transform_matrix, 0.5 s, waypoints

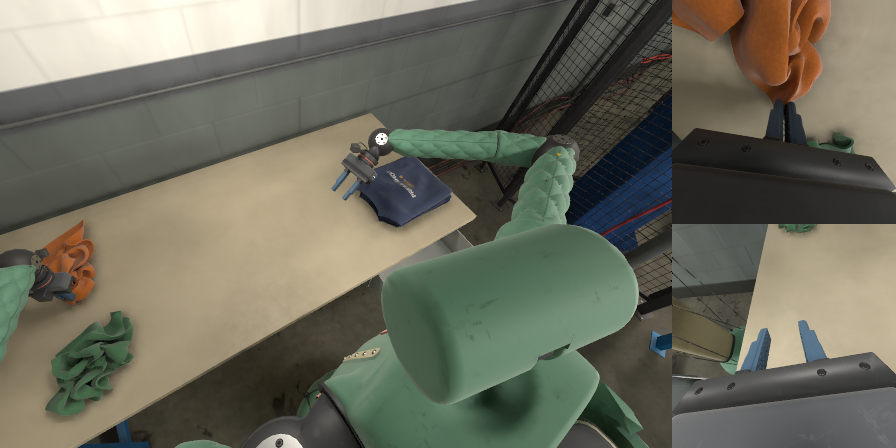R 606 -253 1057, -12 81 -58, 99 15 0, 40. L 833 597 849, -1 0 -100, -46 -89 0, 4. Base. Camera 118 198 1828, 42 -39 -82, -58 -81 9
right matrix: -0.087 0.989 -0.120 0.606 0.570 0.148 0.808 -0.253 0.817 0.001 -0.577 1.057; gripper: 0.040
left matrix: 0.890 -0.456 -0.006 0.833 -0.456 -0.890 0.004 0.597 -0.007 -0.001 -1.000 0.849; gripper: 0.004
base: 0.000 0.000 0.000

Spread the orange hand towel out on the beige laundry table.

right matrix: -0.086 0.989 -0.120 0.606 0.570 0.148 0.808 -0.253 0.817 0.001 -0.576 1.057
left matrix: 0.856 -0.516 -0.002 0.855 -0.516 -0.856 0.001 0.587 -0.003 0.000 -1.000 0.939; gripper: 0.000
